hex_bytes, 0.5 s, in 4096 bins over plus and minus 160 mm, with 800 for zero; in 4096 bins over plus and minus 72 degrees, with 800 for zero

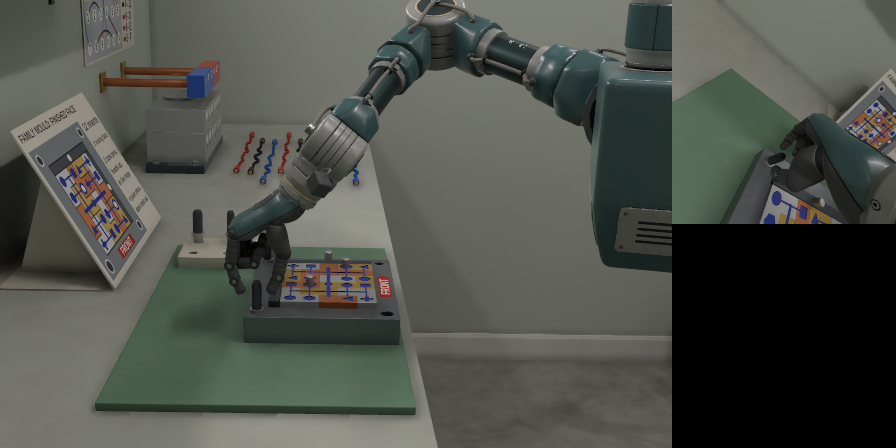R -104 440 1169, -1 100 -1, -100 -1 -2, 16, tips 15 25 124, 16 68 126, 6 43 73, -10 41 65, -22 39 59. Base. Camera 1382, 1 29 96, 100 -2 0

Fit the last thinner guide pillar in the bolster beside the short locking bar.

3EC8B76617FD7F78FAD76800800800800800800800800800800800800800800800800800800
